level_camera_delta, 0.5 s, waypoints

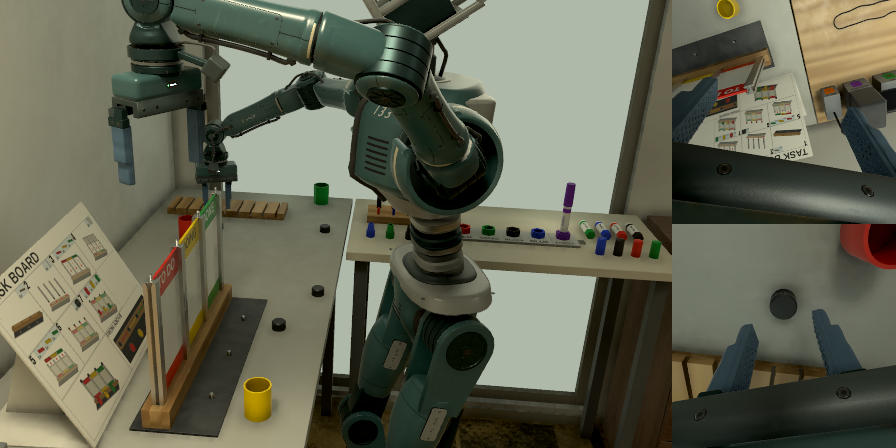R -312 691 1841, 0 100 0, -95 0 -30, 49. L -218 274 877, 0 100 0, -56 0 -83, 110. Base. Camera 763, 1 37 93, 100 -3 0

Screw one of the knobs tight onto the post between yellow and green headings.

R499538501500500500497 B500500500
